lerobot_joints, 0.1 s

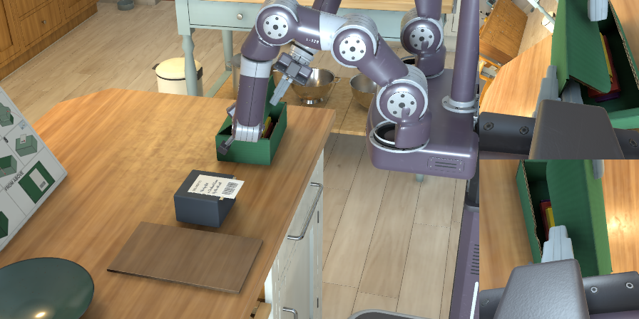R joints -7 1 45 114 -68 -26 -21, 419 -54 132, 42 46 -78, 87 5 49, 0. L joints 7 41 22 107 -80 -70 -43, 475 32 131, 33 -89 -32, -65 3 -76, 8. Torso joints 790. Base. Camera -78 1601 983, 30 -81 -51, -95 -31 -5
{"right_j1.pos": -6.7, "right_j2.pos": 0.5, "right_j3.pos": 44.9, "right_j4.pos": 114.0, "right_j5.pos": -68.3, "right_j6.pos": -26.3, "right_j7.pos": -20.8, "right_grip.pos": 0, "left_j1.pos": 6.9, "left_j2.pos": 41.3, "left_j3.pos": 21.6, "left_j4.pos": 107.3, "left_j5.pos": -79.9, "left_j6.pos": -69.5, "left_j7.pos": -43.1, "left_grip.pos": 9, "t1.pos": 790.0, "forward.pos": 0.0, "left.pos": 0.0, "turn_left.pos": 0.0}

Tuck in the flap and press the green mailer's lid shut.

{"right_j1.pos": -6.9, "right_j2.pos": 0.9, "right_j3.pos": 48.9, "right_j4.pos": 111.6, "right_j5.pos": -64.6, "right_j6.pos": -26.8, "right_j7.pos": -24.7, "right_grip.pos": 0, "left_j1.pos": 7.2, "left_j2.pos": 41.7, "left_j3.pos": 24.5, "left_j4.pos": 107.7, "left_j5.pos": -77.2, "left_j6.pos": -71.9, "left_j7.pos": -53.0, "left_grip.pos": 0, "t1.pos": 789.8, "forward.pos": 0.1, "left.pos": 0.0, "turn_left.pos": 0.0}
